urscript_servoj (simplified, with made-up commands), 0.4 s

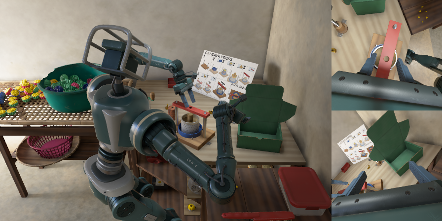R joints 25 74 -6 135 65 -59 -131, 465 -261 293, 82 33 -48, 21 -94 -28, 110. L joints 103 38 -94 110 -78 64 -2, 437 34 215, 12 -43 -90, -96 -28 1, 52. Torso joints 344. Base. Camera -399 -959 986, 48 70 -53, 81 -58 -4
right: servoj([0.4292, 1.2918, -0.0984, 2.3583, 1.1263, -1.0318, -2.2905])
right: rq_move(0)
left: servoj([1.8042, 0.6558, -1.6443, 1.9200, -1.3531, 1.1121, -0.0272])
left: rq_move(135)
set_torso([0.344])
set_base([0.000, 0.000, 0.0000])

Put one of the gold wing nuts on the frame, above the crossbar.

right: servoj([0.4313, 1.2921, -0.0987, 2.3577, 1.1281, -1.0330, -2.2910])
left: servoj([1.9045, 0.7783, -1.6769, 1.9085, -1.2911, 1.2251, 0.1104])
left: rq_move(139)
set_base([0.000, 0.000, 0.0001])
